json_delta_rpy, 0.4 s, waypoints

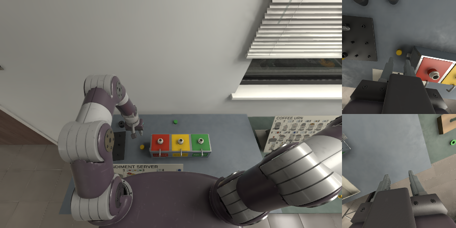R 179 -439 983, 1 0 -100, -28 -96 0, 52. L 429 199 941, 0 -1 -100, 1 -100 1, 31. Base. Head 0 55. Camera 14 -1 1734, 57 0 -82, 0 -100 0

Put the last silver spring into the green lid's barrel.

{"right": {"position": {"x": -0.2, "y": 0.4, "z": 0.2}}, "left": {"position": {"x": 22.0, "y": 142.6, "z": -28.7}, "rotation": {"roll": 0.5, "pitch": 0.1, "yaw": -0.4}}, "base": {"forward": 0.1, "left": 0.0, "turn_left": 0.0}, "head": {"pan": 0.2, "tilt": 0.1}}
